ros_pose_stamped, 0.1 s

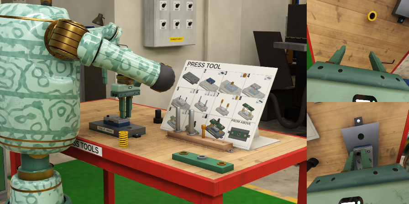R 349 -7 70, -2 -1 -100, -95 -32 2, 20. L 431 303 159, -1 0 -100, -97 -26 0, 72. Base. Camera -397 -1616 439, 47 87 -18, 88 -47 0
right_pose: {position: {x: 0.3491, y: -0.0072, z: 0.0701}, orientation: {x: 0.812, y: -0.584, z: -0.004, w: 0.007}}
right_gripper: {position: 0.0197}
left_pose: {position: {x: 0.4312, y: 0.3027, z: 0.1591}, orientation: {x: 0.793, y: -0.609, z: -0.002, w: 0.001}}
left_gripper: {position: 0.0719}
base: {forward: 0.0000, left: 0.0000, turn_left: 0.000}

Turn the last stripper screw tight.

right_pose: {position: {x: 0.3490, y: -0.0072, z: 0.0699}, orientation: {x: 0.814, y: -0.581, z: -0.004, w: 0.006}}
left_pose: {position: {x: 0.4312, y: 0.3026, z: 0.1591}, orientation: {x: 0.793, y: -0.609, z: -0.002, w: 0.001}}
base: {forward: 0.0001, left: 0.0001, turn_left: 0.000}
